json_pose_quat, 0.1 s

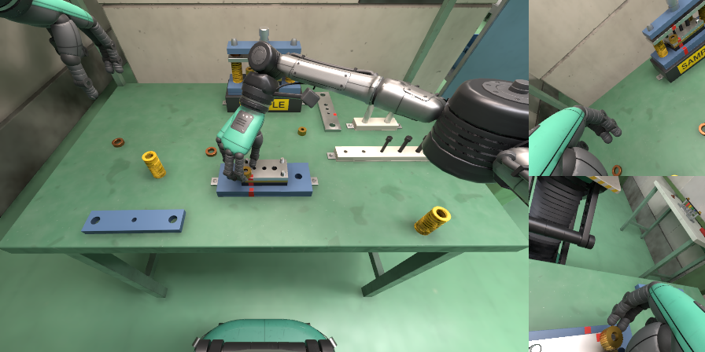R 461 41 74, 0 1 -100, -82 57 0, 30, tips 15 24 124, 23 69 125, 7 70 125, -10 40 66, -21 39 59. L 517 287 260, -1 1 -100, -100 0 1, 71, tips 15 -4 124, 24 -89 125, 6 -89 125, -10 -40 66, -21 -39 59. Base. Head 0 44. Camera 139 0 460, 62 0 -79, 0 -100 0
{"right": {"position": [0.461, 0.041, 0.074], "rotation": [0.002, -0.465, 0.885, 0.003], "gripper": 0.030, "thumb": [0.015, 0.024, 0.124], "index": [0.023, 0.069, 0.125], "middle": [0.007, 0.070, 0.125], "ring": [-0.010, 0.040, 0.066], "little": [-0.021, 0.039, 0.059]}, "left": {"position": [0.517, 0.287, 0.260], "rotation": [0.002, 0.708, -0.706, -0.006], "gripper": 0.071, "thumb": [0.015, -0.004, 0.124], "index": [0.024, -0.089, 0.125], "middle": [0.006, -0.089, 0.125], "ring": [-0.010, -0.040, 0.066], "little": [-0.021, -0.039, 0.059]}, "base": [0.000, 0.000, 0.000], "head": [0.001, 0.771]}

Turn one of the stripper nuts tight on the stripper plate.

{"right": {"position": [0.460, 0.041, 0.074], "rotation": [0.003, -0.661, 0.750, -0.003], "thumb": [0.014, 0.023, 0.124]}, "left": {"gripper": 0.070, "ring": [-0.010, -0.041, 0.066], "little": [-0.022, -0.039, 0.059]}}
